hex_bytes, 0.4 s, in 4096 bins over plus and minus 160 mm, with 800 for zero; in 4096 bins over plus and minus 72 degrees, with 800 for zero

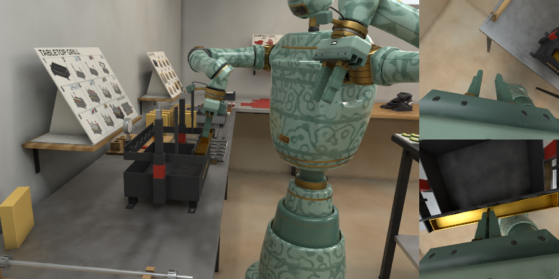R -5 284 1109, -19 98 1, 9 1 100, 4. L 240 96 716, -34 92 -18, -33 7 94, 28. Base. Camera 484, 1 27 96, 100 -3 0

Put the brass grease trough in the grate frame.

7EE80A879800800800FFF800800800800800800BDC800800800
